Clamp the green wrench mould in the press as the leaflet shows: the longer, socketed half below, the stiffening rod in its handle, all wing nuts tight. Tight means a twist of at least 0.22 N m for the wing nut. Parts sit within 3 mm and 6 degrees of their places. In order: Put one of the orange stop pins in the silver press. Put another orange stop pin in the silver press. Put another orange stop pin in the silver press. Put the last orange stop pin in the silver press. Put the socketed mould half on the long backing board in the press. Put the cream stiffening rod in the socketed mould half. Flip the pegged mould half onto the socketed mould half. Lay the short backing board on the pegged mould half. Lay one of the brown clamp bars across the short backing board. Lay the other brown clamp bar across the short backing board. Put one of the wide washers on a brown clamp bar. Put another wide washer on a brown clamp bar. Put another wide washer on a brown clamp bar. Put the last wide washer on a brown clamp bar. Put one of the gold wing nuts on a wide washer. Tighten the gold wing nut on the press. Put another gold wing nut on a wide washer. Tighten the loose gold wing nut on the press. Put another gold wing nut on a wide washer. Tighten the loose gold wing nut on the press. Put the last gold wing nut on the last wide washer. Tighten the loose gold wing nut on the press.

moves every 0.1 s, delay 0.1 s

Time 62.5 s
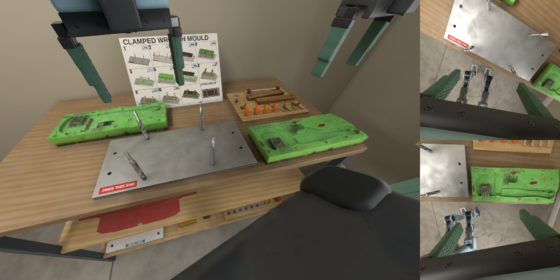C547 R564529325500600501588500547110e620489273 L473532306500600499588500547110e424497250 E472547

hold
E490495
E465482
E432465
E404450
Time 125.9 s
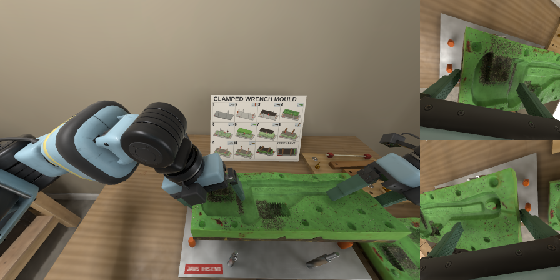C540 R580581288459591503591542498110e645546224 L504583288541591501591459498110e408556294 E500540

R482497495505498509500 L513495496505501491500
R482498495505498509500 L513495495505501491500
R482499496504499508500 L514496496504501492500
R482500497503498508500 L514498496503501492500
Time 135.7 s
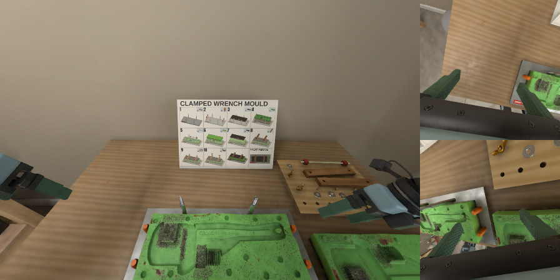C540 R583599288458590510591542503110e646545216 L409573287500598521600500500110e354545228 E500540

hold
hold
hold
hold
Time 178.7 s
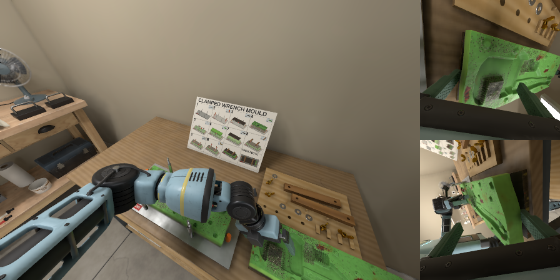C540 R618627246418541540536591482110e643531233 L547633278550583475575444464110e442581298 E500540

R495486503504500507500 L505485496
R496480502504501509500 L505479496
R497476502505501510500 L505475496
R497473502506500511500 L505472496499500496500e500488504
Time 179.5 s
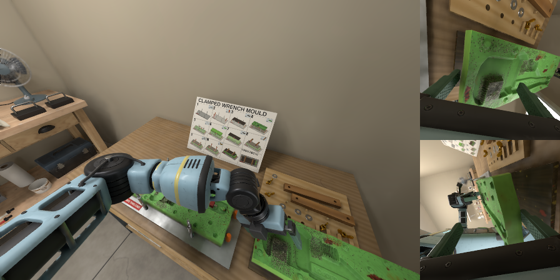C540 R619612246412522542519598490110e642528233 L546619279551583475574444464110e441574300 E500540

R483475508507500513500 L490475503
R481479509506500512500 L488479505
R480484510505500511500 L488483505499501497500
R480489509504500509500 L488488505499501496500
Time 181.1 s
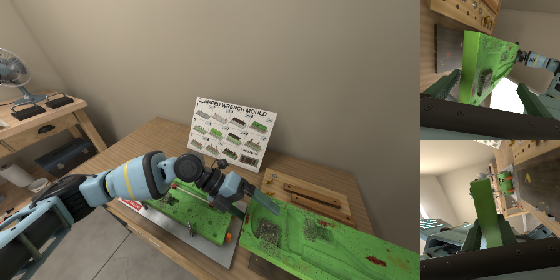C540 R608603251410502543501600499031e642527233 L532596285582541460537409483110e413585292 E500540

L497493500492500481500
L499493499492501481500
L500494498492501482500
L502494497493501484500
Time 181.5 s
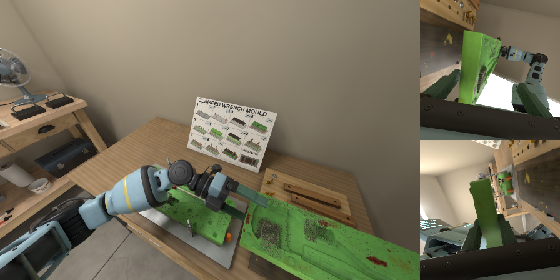C540 R608603251410502544502600499031e642526233 L530595287589515457514401494110e410599282 E500540

R495496501 L503494496495500488481
R496492501 L503494497
R497488501502500503500 L502495497499501496462
R497486502
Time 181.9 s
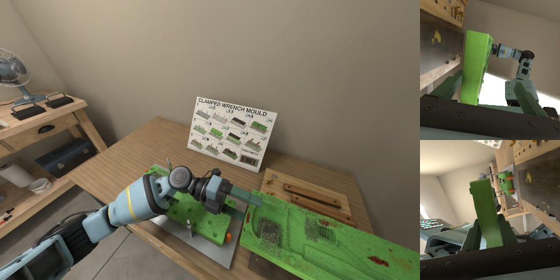C540 R608601251410501544501600499031e641526233 L530594287590503457502400499089e412607276 E500540

R497486502 L502495497499501497470
R497486501 L502495497500500498500
R497486501 L502495497500500498474
R497485501 L502496497
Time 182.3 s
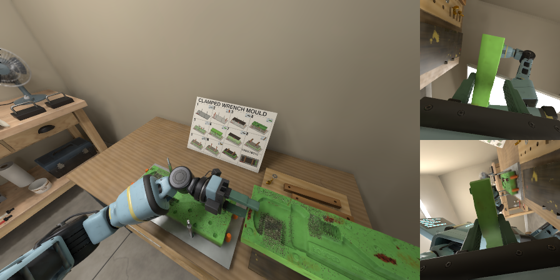C540 R608596251410500544500600500031e640522235 L530594287590501457501400500046e412607275 E500540

R497487501 L502496497500501499461
L502496497
R497494501
hold
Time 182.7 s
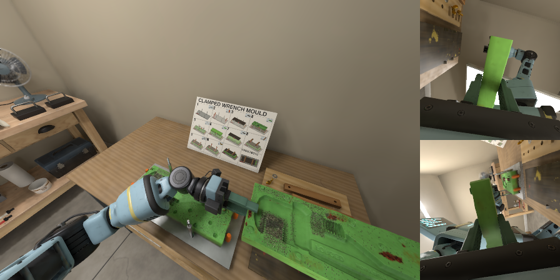C540 R608593251410501544501600499031e638519236 L530594287590500456501400500031e412608275 E500540

hold
hold
R494492505501500502500 L498493499
R490487510501499502500 L493487501501499499500
R483481518501497502500 L484481505501497499500
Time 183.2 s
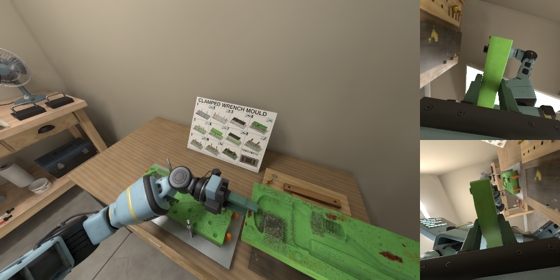C540 R607592252410502543501600499031e638517236 L529593287590500457500400501031e412607275 E500540

R476477526501496502500 L476477509501496500500
R471479532501495502500 L470478513501495500500e473486498
R468484535501494502500e488486513 L467484513501494499500e471487494
R467490536501494502500 L466490513501494499500e472491489
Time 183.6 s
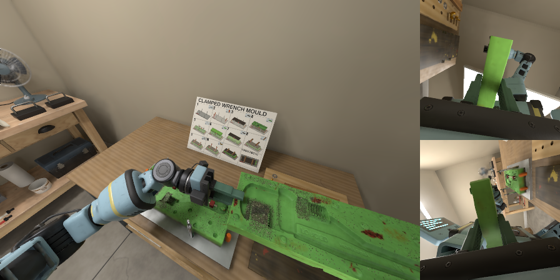C540 R599585262407501537501600499031e633510240 L519586292593500463501400501031e402603274 E500540

R467494536500494502500 L466493514501494500500
R466496536500494502500 L466495514501494500500
R466497536500494502500 L467496514501494500500
R466497535500494502500e497507517 L467496513501494500500
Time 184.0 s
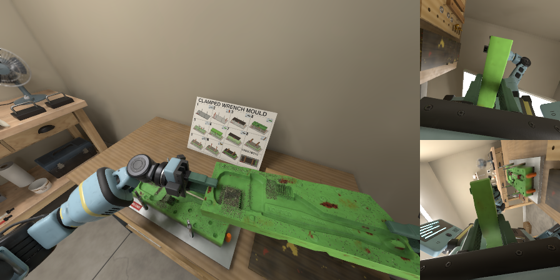C540 R586584277404501528501600499031e630508246 L503584299596500472500400501031e390600268 E500540

R468496533500494502500e496507519 L470496512501494500500
R475496525500496502500e497506514 L479496509501496499500
R483496516501497502500 L488496505502498499500
R491497507 L496496500502499500500
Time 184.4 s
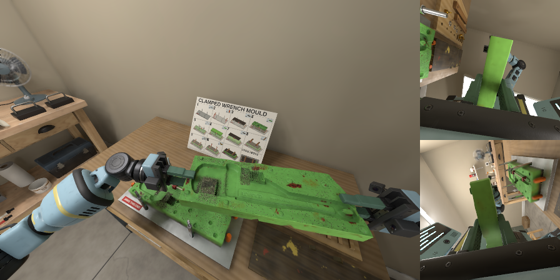C540 R574584291402501520501600499031e629511253 L489584306598500480500400501031e382598261 E500540

hold
hold
hold
hold
B501502499
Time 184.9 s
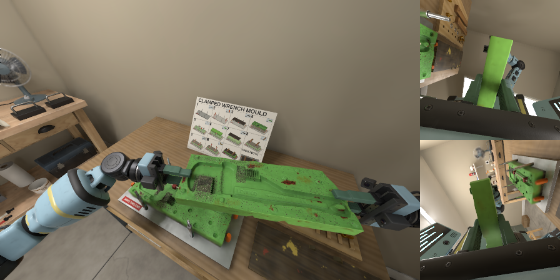C540 R573584292402501518501600500031e629512254 L488584306598501482501400501031e381597261 E500540

B501505498
B502509496
B503513495
B503516493
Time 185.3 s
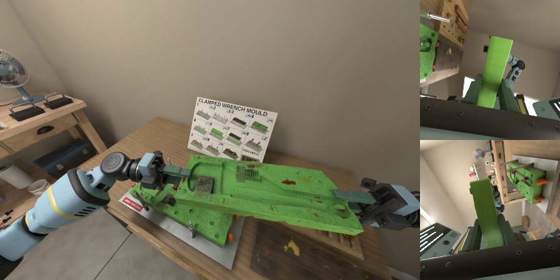C540 R573584293402501518501600500031e629512254 L488584306598501482501400501031e381597260 E500540

B504519491
B505522490
B505525489
B506528488
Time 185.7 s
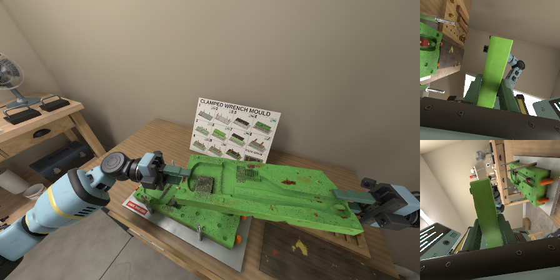C540 R573584293402501518501600500031e630512254 L488584306598501482501400501031e382597260 E500540

B506530487
B507532486
B507534485
B508535485
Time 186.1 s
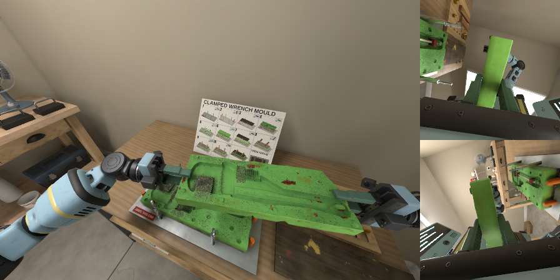C540 R573584293402501518501600500031e630512254 L488584306598501482501400501031e382597260 E500540

B508537484
B508538484
B508538484
B508537483
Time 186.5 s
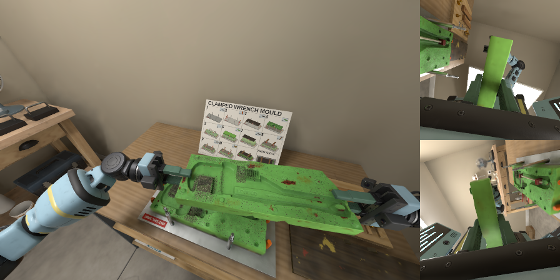C540 R573584292402501518501600500031e631512254 L488584306598501482501400501031e383597259 E500540

B508537483
B508537484
B508537484
B508536484
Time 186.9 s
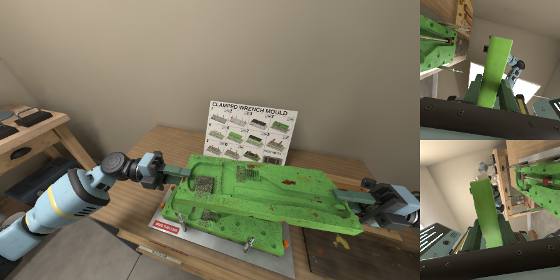C540 R573584292402501518501600500031e631512254 L488584306598501482501400501031e383597259 E500540

B508534485
B507532486
B506529487
B506527488
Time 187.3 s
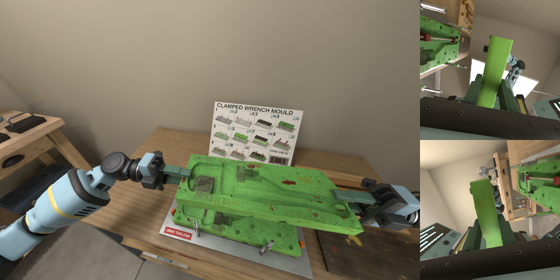C540 R573584292402501518501600500031e630512254 L488584306598501482501400501031e383597260 E500540

B505524489
B504522491
B504519492
B503515493
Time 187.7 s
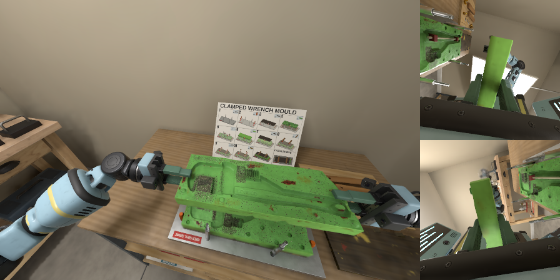C540 R573584292402501518501600500031e630512254 L488584306598501482501400501031e382597260 E500540

B503511495
B502508497
B501505498
hold
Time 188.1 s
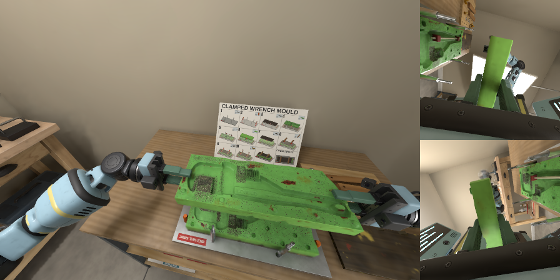C540 R573584292402501518501600500031e629512254 L488584306598501482501400501031e381597260 E500540

hold
hold
hold
hold
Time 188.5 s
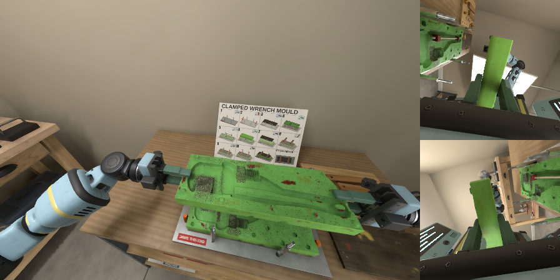C540 R573584292402501518501600500031e629512254 L488584306598501482501400501031e381597261 E500540

R496495500507500500500 L502497498508500498500
R497496500516500498500 L503496498518501496500
R497496500530500496500 L503496498531501494500
R497497500541500494500e515512479 L503496498542501493500
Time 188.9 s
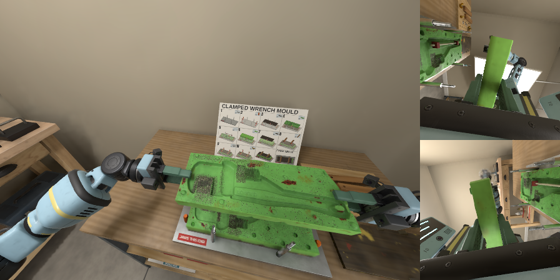C540 R573584293402501518504598517031e630512252 L488584306598500482497401483031e382599260 E500540

R497497500545500493500 L503497497547501492500
R496497500546500493500 L503497497547502492500
R496497500546500492500 L503497497548502491500e513513499
R497496500546500492500 L503496497548502492500
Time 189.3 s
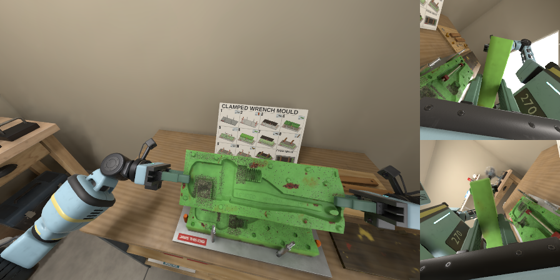C540 R573584293402501518515564576031e637519242 L487584306598500483487435425031e387605258 E500540

R497497500546500492500 L503496497548502492500
R496497500546500492500e508516483 L503496498548502492500
R496498500546500492500e507515485 L503497497548502492500
R497497500546500492500e506515485 L504496497548502492500
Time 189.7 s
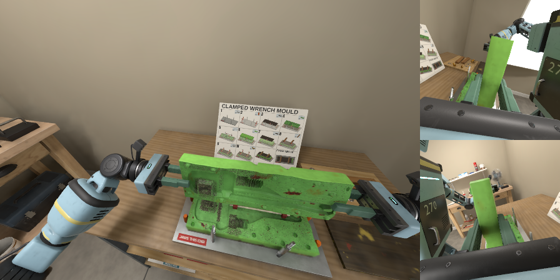C540 R573584293402501518518489598031e642528231 L487584306598500483483510402031e393612255 E500540

R497497500546500492500 L504496497548502491500
R496498500546500492500 L503497497548502491500
R496497501546500492500 L503497497548502492500
R496497501546501492500 L504497497548503492500
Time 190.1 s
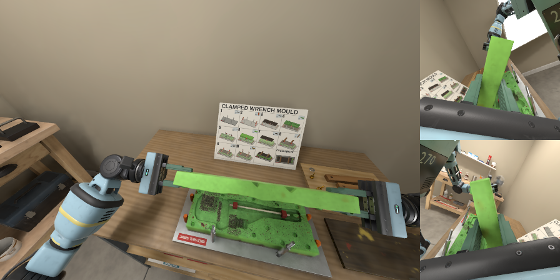C540 R573584292402501518513432572031e644533227 L487584307599500483488567427030e398616254 E500540

R497497501546501492500 L504497497548503492500
R497497501544501493500 L504497496546503493500e513505503
R496497501534501495500 L503497496536503495500
R496497501522501497500 L503499496523503497500
